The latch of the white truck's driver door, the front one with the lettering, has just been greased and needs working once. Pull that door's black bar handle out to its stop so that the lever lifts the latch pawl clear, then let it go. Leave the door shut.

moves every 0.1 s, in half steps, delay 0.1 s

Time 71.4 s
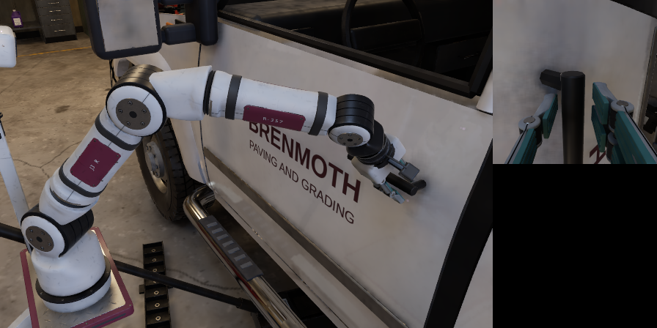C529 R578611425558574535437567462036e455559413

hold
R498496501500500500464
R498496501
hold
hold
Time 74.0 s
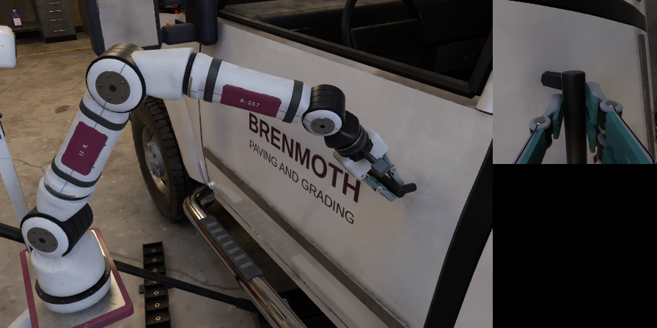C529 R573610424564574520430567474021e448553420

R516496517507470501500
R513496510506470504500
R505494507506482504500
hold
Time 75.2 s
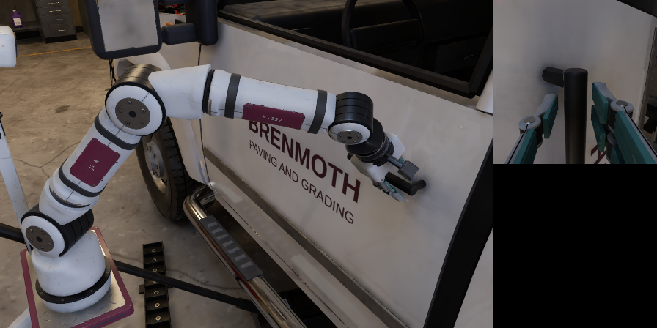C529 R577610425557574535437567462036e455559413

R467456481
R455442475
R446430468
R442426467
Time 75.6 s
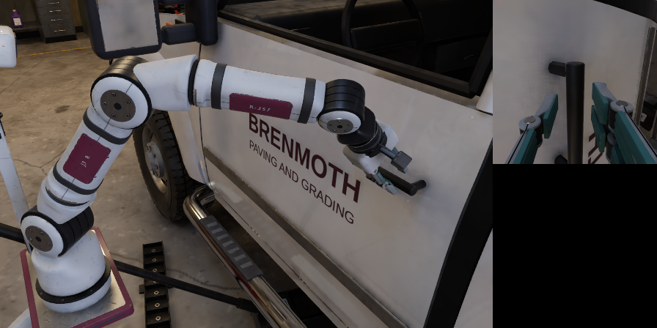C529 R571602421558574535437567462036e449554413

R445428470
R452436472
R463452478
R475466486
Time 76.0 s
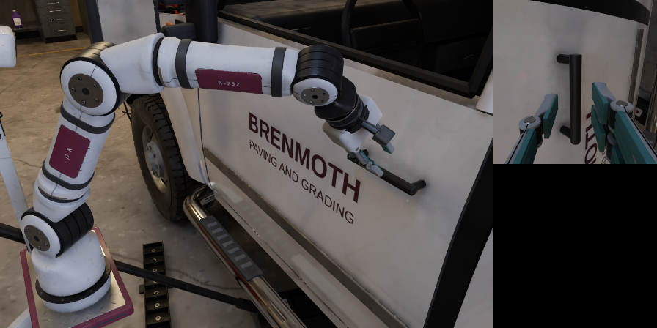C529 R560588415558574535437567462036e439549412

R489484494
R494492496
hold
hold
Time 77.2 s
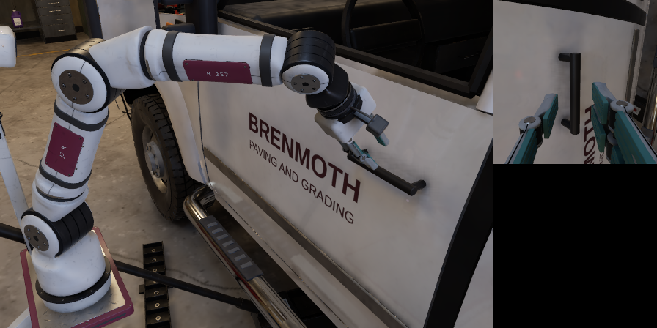C529 R557584413557574535437567462036e437548412

done
